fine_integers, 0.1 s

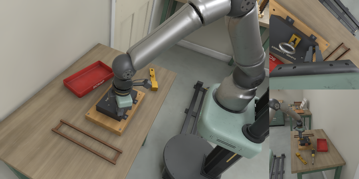R 447 350 79, 0 0 -100, -67 74 0, 8. Camera 268 756 665, 22 -66 -72, -90 -43 12
44736,35016,7938,-11306,29259,3,791

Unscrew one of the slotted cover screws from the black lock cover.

44740,35026,7930,-17865,25870,-59,0
